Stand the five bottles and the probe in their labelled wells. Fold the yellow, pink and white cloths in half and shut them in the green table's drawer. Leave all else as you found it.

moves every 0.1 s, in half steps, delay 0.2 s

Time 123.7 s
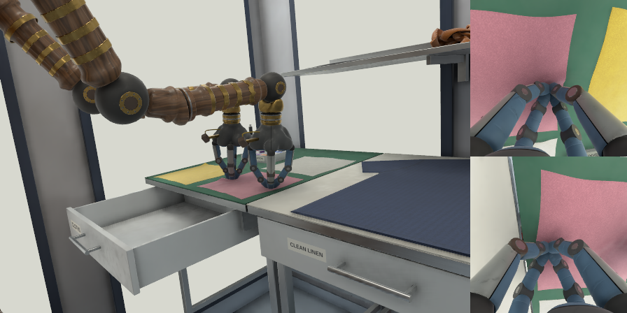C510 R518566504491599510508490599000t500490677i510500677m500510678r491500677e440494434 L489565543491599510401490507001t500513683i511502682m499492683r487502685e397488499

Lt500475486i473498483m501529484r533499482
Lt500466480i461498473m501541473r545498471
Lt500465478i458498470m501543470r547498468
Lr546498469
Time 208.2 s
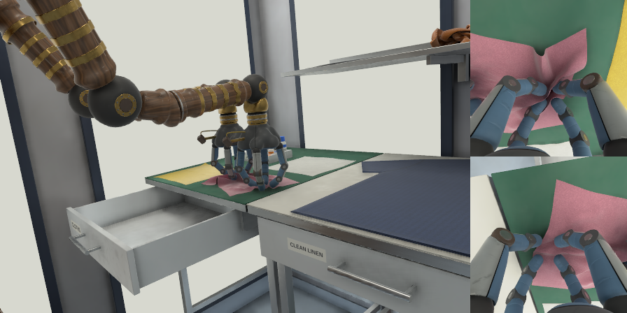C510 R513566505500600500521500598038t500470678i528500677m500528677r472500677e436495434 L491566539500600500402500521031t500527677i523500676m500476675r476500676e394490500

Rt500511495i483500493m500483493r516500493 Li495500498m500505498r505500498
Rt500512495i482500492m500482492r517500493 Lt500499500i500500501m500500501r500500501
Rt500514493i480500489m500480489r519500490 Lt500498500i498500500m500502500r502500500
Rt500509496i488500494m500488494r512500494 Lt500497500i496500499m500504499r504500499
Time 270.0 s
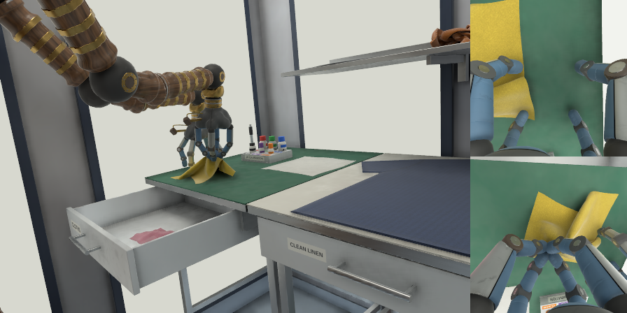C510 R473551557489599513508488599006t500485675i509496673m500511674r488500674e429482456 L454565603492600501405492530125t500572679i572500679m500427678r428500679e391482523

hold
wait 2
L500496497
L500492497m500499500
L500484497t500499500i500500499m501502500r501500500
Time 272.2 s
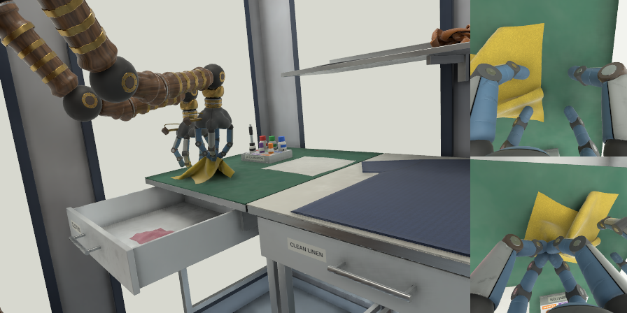C510 R473551557489599513508488599006t500485675i509496673m500511674r488500674e429482456 L449562592499600501403498525096t500558679i558500679m500442679r442500679e382493512

L498512496
L500510497
L500506497
L499502499
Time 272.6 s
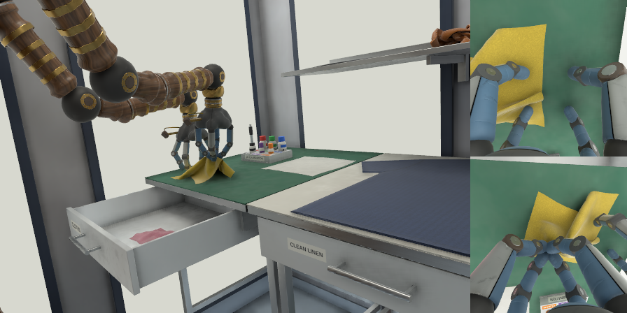C510 R473551557489599513508488599006t500485675i509496673m500511674r488500674e429482456 L449565592499600501403498525096t500558679i558500679m500442679r443500679e382493512

L497502497
hold
hold
L500500497
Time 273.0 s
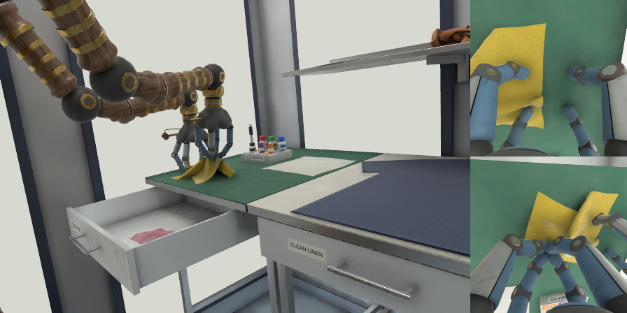C510 R473551557489599513508488599006t500485675i509496673m500511674r488500674e429482456 L449566592499600501403499525096t500558679i558500679m500442678r443500679e381493512

Lm500501501
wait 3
Lm500501500
L498500496t500498500i498500500m500503500r503500500
L500500494t500494499i491500498m500509498r509500498
Lt500497500i496500500m500504500r503500500
L500500494t500494499i492500499m500509498r508500499
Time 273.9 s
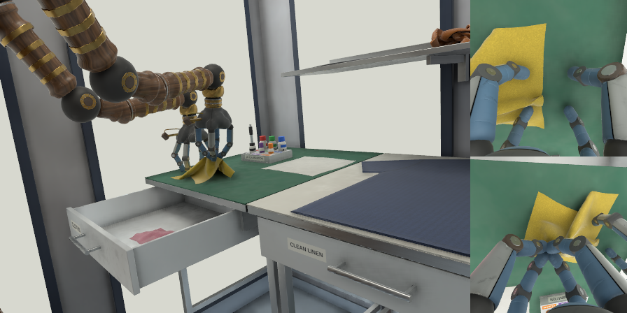C510 R473551557489599513508488599006t500485675i509496673m500511674r488500674e430482456 L450566592499600501403499525091t500555678i555500678m500445679r446500678e381493511

L501498493t500500501i500500501m500501501r500500501
Lt500497500i496500500m500505500r504500500
L500498494t500491498i487500497m501513497r513500497
L501500493t500496501i497500501m501502501r502500501
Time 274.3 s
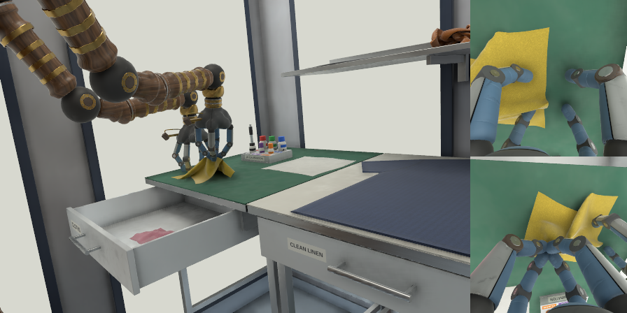C510 R473551557489599513508488599006t500485675i509496673m500511674r488500674e429482456 L450566591499600501403499525082t500552679i550500678m499450678r450500678e381493511

Lt500498500i497500500m500503500r503500500
L501496496t500495499i493500499m500507499r507500499
L503498494t500499500i500500501m500499501r500500501
L503498494t500497499i496500499m500503499r504500499
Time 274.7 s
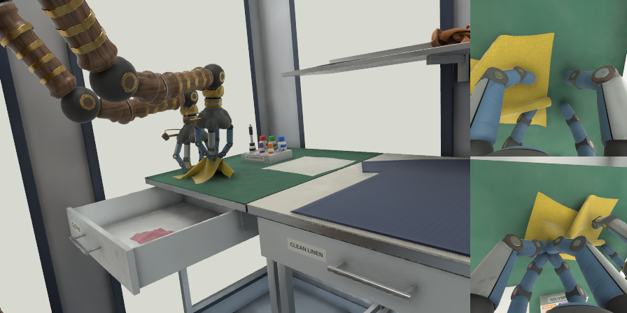C510 R473551557489599513508488599006t500485675i509496673m500511674r488500674e429482456 L450566590499600501403498525068t500545678i542500677m500458677r458500678e381493511

Lt500501502i503500502m500497502r497500502
L501498496t500499500i498500500m500501500r502500500
L501498493t500494498i490500497m500510497r510500497
Lt500496500i499500500m500501501r502500500
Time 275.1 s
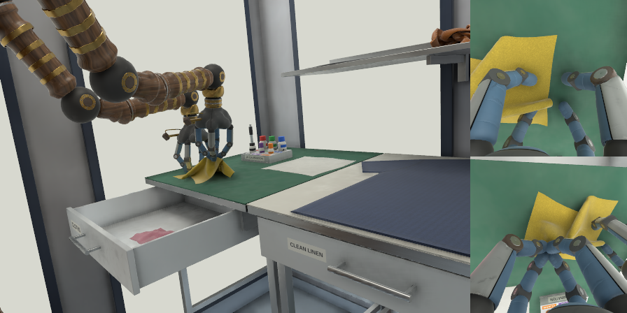C510 R473551557489599513508488599006t500485675i509496673m500511674r488500674e429482456 L451566590499600501403498525065t500544679i541500678m500459678r458500678e382493511

L503498494t500498500i498500499m500501500r503500499
Lt500494498i492500497m500508497r509500497
L501498496t500498501i501500502m500499502r499500502
L500498494t500499500i499500500m500501500r501500500
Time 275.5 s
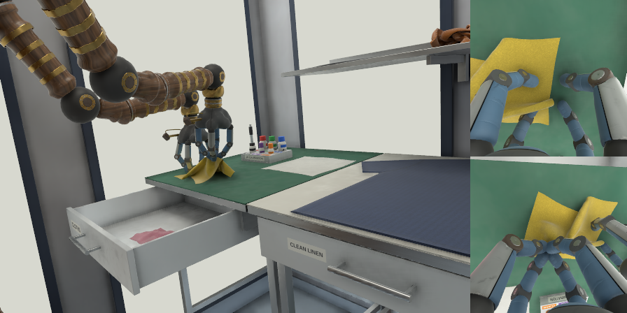C510 R473551557489599513508488599006t500485675i509496673m500511674r488500674e429482456 L451566589499600501403498525054t500538677i535500676m500465676r466500676e382493510

L501498493t500493497i490500496m500510496r510500496
Lt500499501i501500502m500499502r499500501
Lt500497500i496500499m500504499r505500499
L500496497t500505503i506500504m500494504r493500504
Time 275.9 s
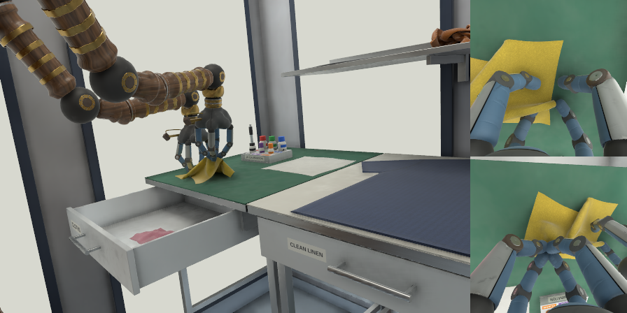C510 R473551557489599513508488599006t500485675i509496673m500511674r488500674e429482456 L451566588499600501403498525043t500533676i529500675m500471675r471500675e381494510

Lt500502501
hold
Lm500497501
Li502500500m500497501
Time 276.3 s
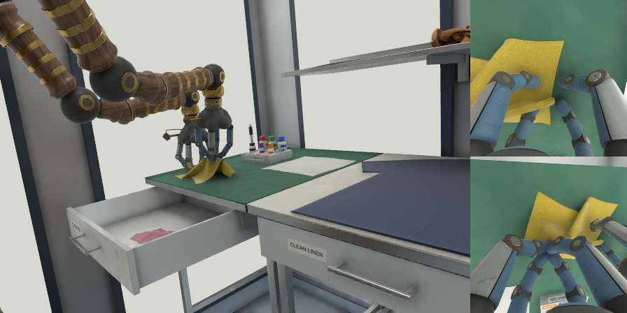C510 R473551557489599513508488599006t500485675i509496673m500511674r488500674e429482456 L451566588499600501403498525050t500536678i534500679m500466678r465500679e381493510

Lt500498501i500500501m500499501r501500500
L501500496t500498500i496500499m500502500r504500499
L503500494t500494498i490500496m500509497r510500496
L503500494t500489495i482500492m501517493r518500492
Lt500488495i483500492m501517492r517500492
L500496494t500486493i480500490m500520489r520500490
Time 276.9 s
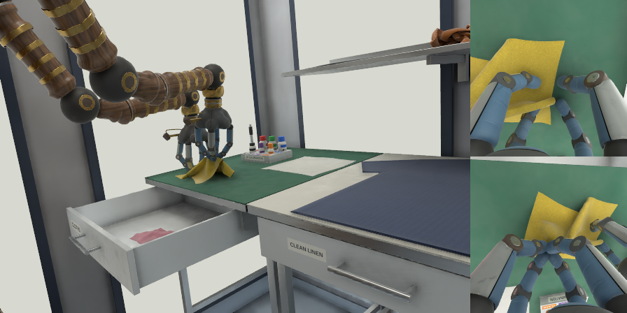C510 R473551557489599513508488599006t500485675i509496673m500511674r488500674e430482456 L452566588499600501403498525040t500531677i528500676m499472677r472500677e382493510

L501496493t500505504i509500506m500491506r491500506
L503498494t500509505i512500507m500489507r488500507
L503498494t500501502i501499502m500500502r499499502
Lt500502502i504500503m500496503r496500503
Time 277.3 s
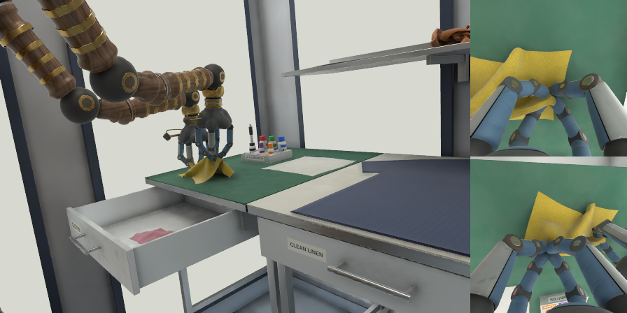C510 R473551557489599513508488599006t500485675i509496673m500511674r488500674e429482456 L452566587499600501403498525023t500524675i519500674m500481674r481500674e382494509

L500498494t500499502i501500503m500498503r499500503
L501498493t500499502
Lt500497499i497500499m500503499r503500499
L503500494t500488494i483500491m500517491r517500491
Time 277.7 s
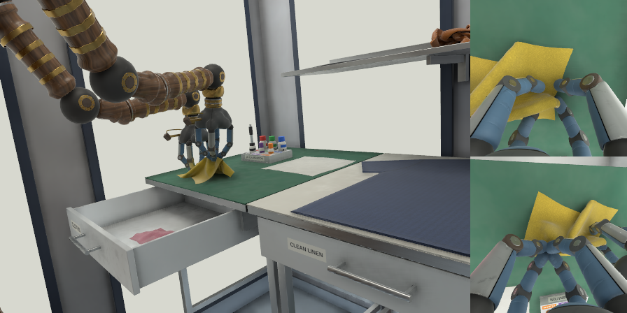C510 R473551557489599513508488599006t500485675i509496673m500511674r488500674e429482456 L452566587499600501403498525029t500526678i523500678m500477678r476500678e381494509

L503500494t500481490i473500484m500528484r528500484
L503496494t500482489i474500483m500526483r526500483
L503496494t500488493i481498488m502519488r518500489
L501498493
